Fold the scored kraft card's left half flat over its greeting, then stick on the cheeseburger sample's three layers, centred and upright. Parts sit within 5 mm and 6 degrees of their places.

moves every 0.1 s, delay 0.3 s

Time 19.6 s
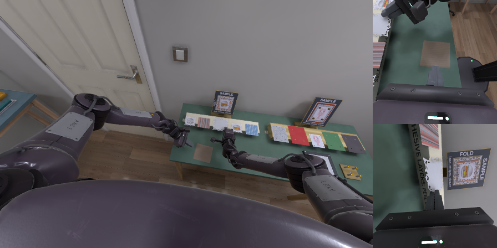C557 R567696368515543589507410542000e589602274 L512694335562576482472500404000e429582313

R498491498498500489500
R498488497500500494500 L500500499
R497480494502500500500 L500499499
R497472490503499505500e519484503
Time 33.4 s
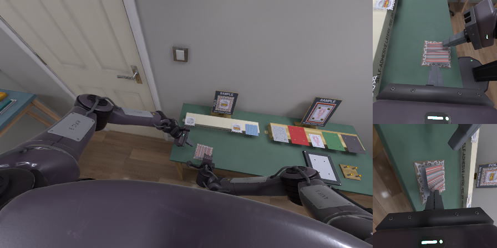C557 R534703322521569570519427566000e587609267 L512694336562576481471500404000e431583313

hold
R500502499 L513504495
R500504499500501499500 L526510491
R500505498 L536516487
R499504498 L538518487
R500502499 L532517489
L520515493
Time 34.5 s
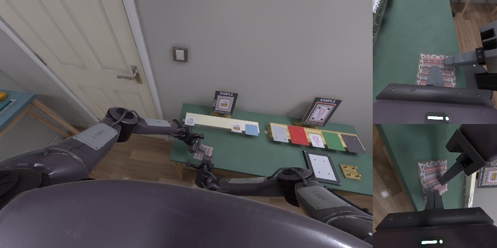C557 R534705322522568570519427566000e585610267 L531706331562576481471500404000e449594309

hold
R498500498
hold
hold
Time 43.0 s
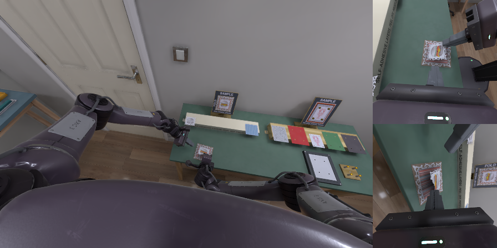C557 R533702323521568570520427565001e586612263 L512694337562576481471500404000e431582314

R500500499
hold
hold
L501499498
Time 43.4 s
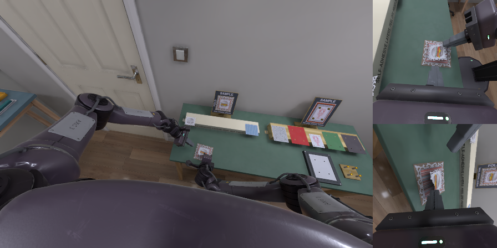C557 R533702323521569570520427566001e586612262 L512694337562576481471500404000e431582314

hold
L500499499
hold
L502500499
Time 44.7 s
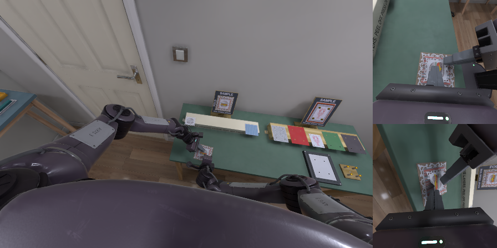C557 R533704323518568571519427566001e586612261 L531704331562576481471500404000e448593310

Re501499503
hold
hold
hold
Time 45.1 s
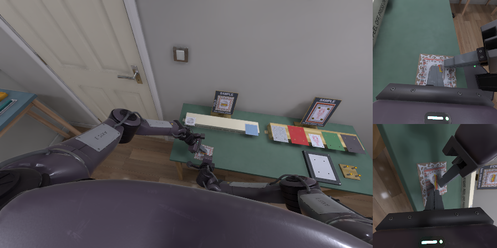C557 R534705324519568571519427566009e587612263 L532705332563575481471500404000e451594310

hold
hold
R498499494
R497499489
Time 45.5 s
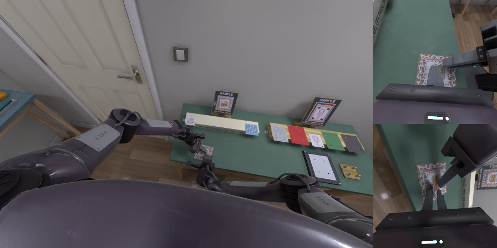C557 R533704324518568571519427566010e587612263 L532705332563575481471500404000e451594310

R497498487 L498507499
R498496488 L498506499
R503492491 L498501499
R510488495500500500540 L496494500501499502540
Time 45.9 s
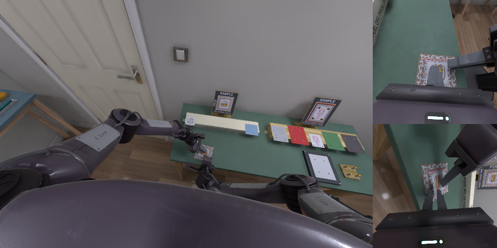C557 R532704320518569571520427566010e587612263 L532705332563575481471500404000e451594310

R517483495500500500540 L486485503500500501540
R521479492501500500540 L473477507500500500540
R523477490501500499540 L457475511500500500540e463475511
R522478491500500499540 L449475513500500500540e461473508
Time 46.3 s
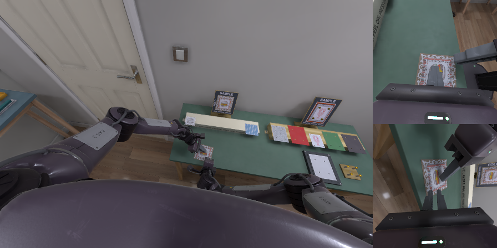C557 R536699316518569570520428566010e591609262 L529702331562576481471500404000e446591310

R518483494500501500540 L454479512500500500540e468479504
R512489496500501500530 L467486509500500500540e479486501
R506494497 L483493504500501500526
R503498499
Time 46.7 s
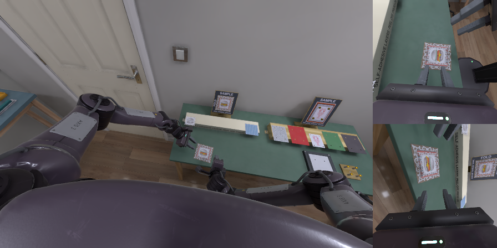C557 R545690313518569570520427566054e601603263 L511692337562577482472500404044e429581314

hold
hold
L500499499
hold
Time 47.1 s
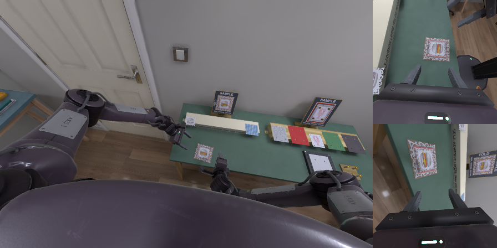C557 R547689313518569570520427566070e603601262 L506691338562577482471500404070e426579314

hold
hold
hold
R501500498
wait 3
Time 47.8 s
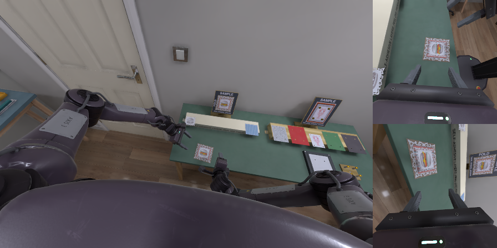C557 R547689312518569570520427566070e603602262 L506690338562577481471500404070e426579314

hold
hold
hold
hold
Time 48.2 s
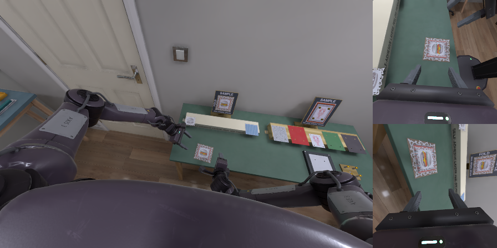C557 R547689312518569570520427566070e603602262 L506690338562577481471500404070e426579314

hold
hold
hold
hold
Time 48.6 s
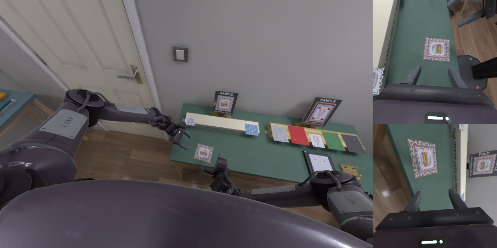C557 R547689312518569570520427566070e603602262 L506690338562577481471500404070e426579314

done
